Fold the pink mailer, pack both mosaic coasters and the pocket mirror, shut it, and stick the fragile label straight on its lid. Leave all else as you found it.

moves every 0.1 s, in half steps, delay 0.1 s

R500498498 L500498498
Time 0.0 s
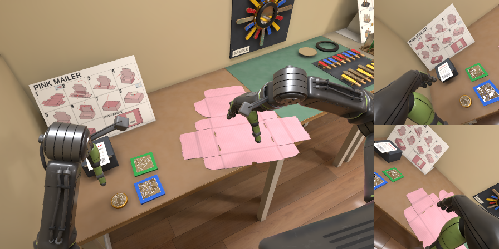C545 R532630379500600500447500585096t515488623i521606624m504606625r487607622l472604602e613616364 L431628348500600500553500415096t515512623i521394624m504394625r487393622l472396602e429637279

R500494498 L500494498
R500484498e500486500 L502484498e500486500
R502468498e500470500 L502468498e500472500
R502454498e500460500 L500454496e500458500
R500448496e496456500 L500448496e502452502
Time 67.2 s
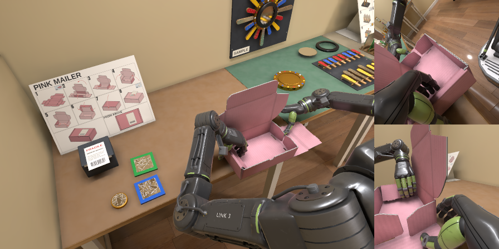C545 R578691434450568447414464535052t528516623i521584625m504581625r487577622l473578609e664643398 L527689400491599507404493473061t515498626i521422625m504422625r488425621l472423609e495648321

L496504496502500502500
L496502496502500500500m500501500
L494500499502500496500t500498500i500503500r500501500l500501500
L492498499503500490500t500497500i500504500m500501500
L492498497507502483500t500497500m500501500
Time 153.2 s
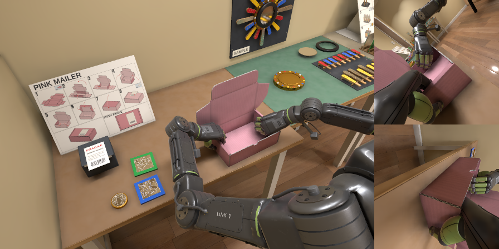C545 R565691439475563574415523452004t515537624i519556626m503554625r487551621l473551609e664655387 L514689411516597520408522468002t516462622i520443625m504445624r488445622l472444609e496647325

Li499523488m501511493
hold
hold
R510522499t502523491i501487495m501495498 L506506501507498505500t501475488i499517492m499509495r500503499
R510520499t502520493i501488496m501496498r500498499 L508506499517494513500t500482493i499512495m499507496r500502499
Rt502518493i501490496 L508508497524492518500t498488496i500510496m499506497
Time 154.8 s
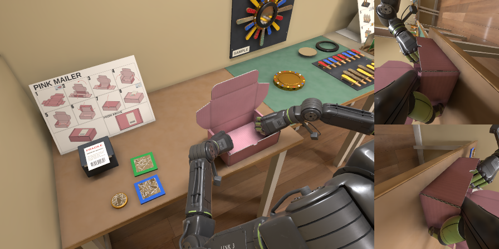C545 R565690439475562574415522452005t516536625i521556626m504554625r488551622l473551609e664655387 L515691411478574563408506461005t514466624i521445624m504446623r488446622l472445609e497658300

L502528498515502509500l500501500
Lt501490497m500500501
L502530496507502505500
hold
hold
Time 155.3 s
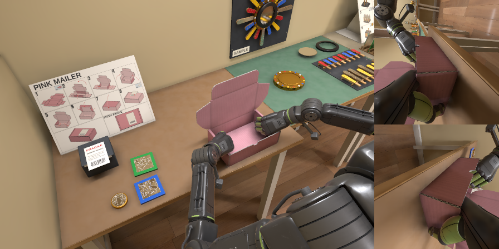C545 R565690439475562574415522452005t516536625i521556626m504554625r488551622l473551609e664655387 L515690412475570567408506460006t515466624i521446624m504445624r488446622l472445609e499659298

hold
R506514499 L502518498504502504500
R504508498506500501500 L502508498504500502500
R504504498 L504502500506500501500
R504502498 L504496500504500502500
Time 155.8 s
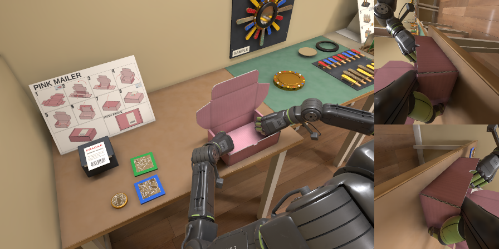C545 R565690439475562574415522453005t516535625i521556626m504554625r488551622l473551609e664655386 L515690412475571566409505460006t515466624i521445624m504445624r488445622l472445609e499659298

R504502498504498504500
hold
R502502498
R502502498 L504498498504500500500
hold
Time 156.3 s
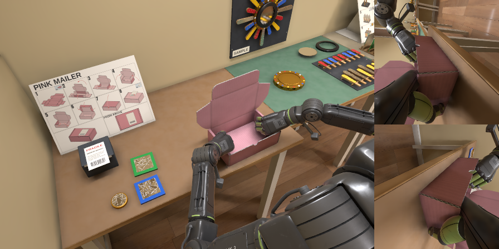C545 R565690439474562574415521452005t516535625i521556626m504554625r488551622l473551609e665655386 L515690412475571566409505460006t515466624i521445624m504445624r488445622l472445609e499659298

R502502498504500500500 B501501500
B508505500
B521513499
R496504502 L496500504 B534520498
B541524498
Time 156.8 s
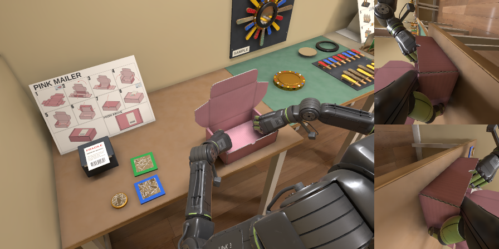C545 R561689441474561575414521453005t516535625i521556626m504554625r488551622l473551609e661655388 L511689414474570567408505460006t515466624i521445624m504445624r488445622l472445609e495659300

B539523498
B529518499
Rm500499499 B514509499
hold
Lt500491497
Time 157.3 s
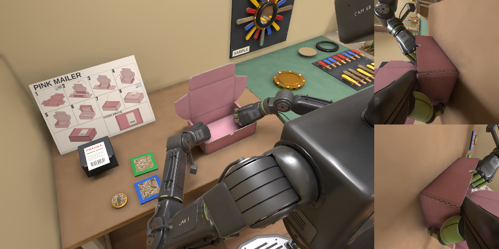C545 R545690453475562574414522453005t516535625i521556626m504554625r488551622l473551609e646655399 L495690426476571566408506460006t515466624i521445624m504445624r488445622l472445609e479659312

Rm500498499
hold
hold
hold
hold
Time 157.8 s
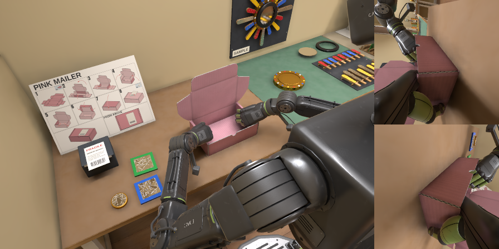C545 R547690452475562575414522453005t516535625i521556626m504554625r488551622l473551609e646655399 L497690425475570567408505460006t515466624i521445624m504445624r488445622l473445609e479659311

Lt499491497
hold
R500498500500500500500t499512496i499494498 L500498500500500500500t499492498
R500496500t499505499i500497499m500499500 Lt500497499i500501500r500501500
R500494500t500499500i500501500m500501500r500501500l500501500 Lt500501500i500499500m500499500r500499500l500499500
R502492498500500500500t500497500i500503500m500503500r500503500l500503500 L502496498500500500500t500503500i500497500m500497500r500497500l500497500
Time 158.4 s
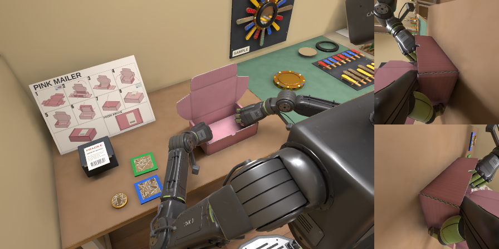C545 R546690452475563574414522453006t516535625i521557626m504555625r488551622l473551609e646655399 L496690426475571566408505460007t515467624i521445624m504445624r488445622l473445609e479659312

R502490496494500499500t500495500i500505500m500505500r500505500l500505500 L502494496496500498500t500504500i500495500m500495500r500495500l500496500
R502488498484502495500t500487499i500515499m500514500r500513500l500518500 L502490498485500493500t500514500i500483500m500485500r500487500l500480500
R502486498471504493500t499482499i500519499m500518501r500517500l499522500 L502488498475498490500t500525500i500473501m500475501r500474500l500477501
R502480498465506491500t499488499i500514499m500515500 L502482500469498489500t500533500i500464501m500470502r500465500l499468498
R504474498465506489500t499495500i500506500r500511500l500511500 L502476500469498487500t500527500i500468500m500468501r500470501l500473495
